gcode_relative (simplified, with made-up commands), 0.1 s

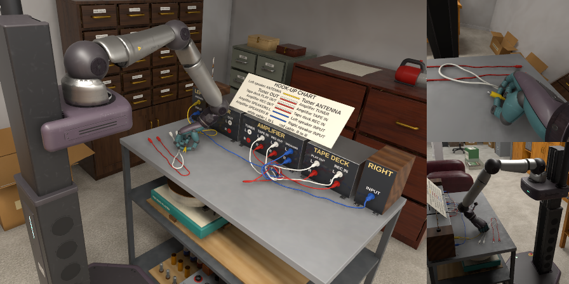R 465 53 -5, -24 -12 -96, -65 76 7, 0, tips 19 35 105, 19 56 107, 6 43 72, -10 40 64, -21 39 58. Base. Camera -349 -902 697, 64 62 -46, 72 -69 6

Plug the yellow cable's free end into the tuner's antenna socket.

G91 G1 X0.0 Y0.2 Z2.9
M100 (middle) 0.1 0.0 -2.0
M100 (ring) 0.0 0.0 -1.9
M100 (little) 0.2 0.5 -1.8
